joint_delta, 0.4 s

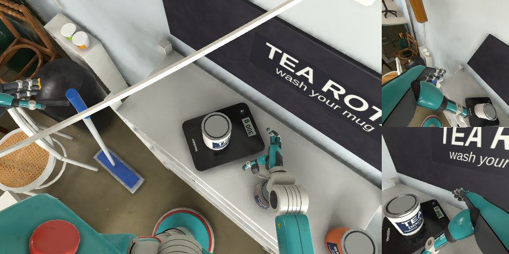R joints -62 50 54 121 -101 31 -132, 251 -336 166, 48 56 -68, 76 -65 0, 63, tips 10 -25 70, 13 88 70, 2 88 71, -9 88 68, -21 83 54. L joints -18 135 52 113 116 -49 119, 325 58 430, 21 -81 -55, -80 -47 38, 63, tips 10 8 81, 14 -69 82, 3 -70 83, -8 -70 80, -19 -69 68. Torso joints 729. Camera 90 -221 839, 33 5 -94, -9 -99 -8

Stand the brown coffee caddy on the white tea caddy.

R559216632578459668454500t500500500i500500501m500500500r500500500l500500500 L495503499496499503499500
